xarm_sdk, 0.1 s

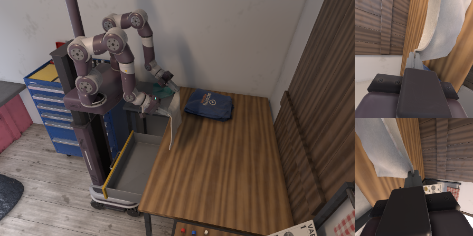R 437 -119 1116, 84 17 -52, 53 0 85, 4. L 435 119 1115, 81 -31 -50, -53 -1 -85, 3. Base. Camera 640 -1046 1865, -13 76 -64, 98 19 3
right.set_servo_cartesian([436.5, -118.9, 1116.3, 121.6, -5.4, 98.3])
right.set_gripper_position(40)
left.set_servo_cartesian([434.8, 118.7, 1114.7, -120.8, -9.8, -105.1])
left.set_gripper_position(25)
base.move(0.0, 0.0, 0.0)

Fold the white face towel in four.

right.set_servo_cartesian([436.5, -119.1, 1116.3, 121.6, -5.4, 98.3])
right.set_gripper_position(59)
left.set_servo_cartesian([434.8, 118.7, 1114.9, -120.7, -9.8, -105.1])
left.set_gripper_position(12)
base.move(0.0, -0.1, 0.0)
